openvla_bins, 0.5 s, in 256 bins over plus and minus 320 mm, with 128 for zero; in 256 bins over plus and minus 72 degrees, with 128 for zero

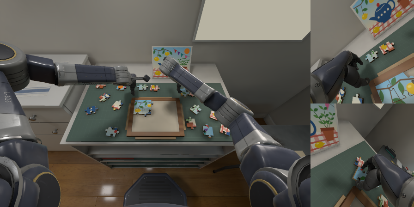R 169 -77 718, 3 57 82, 95 -26 15, 27, tips 15 17 125, 15 75 126, 6 44 68, -10 41 61, -22 40 56. L -123 -84 724, -1 57 82, -1 82 -57, 32, tips 15 -14 125, 15 -79 125, 6 -44 74, -10 -41 66, -21 -39 60. Base. Head 0 54. Camera 606, 0 -58 -81

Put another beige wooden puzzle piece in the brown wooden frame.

99 137 122 128 133 136 33 128 128 128 128 128 128 128 128 128 128 128 128 128 128 128 119 127 129 128 157 167 85 128 128 128 128 128 128 128 128 128 128 128 128 128 128 128 128 128 128 128 128
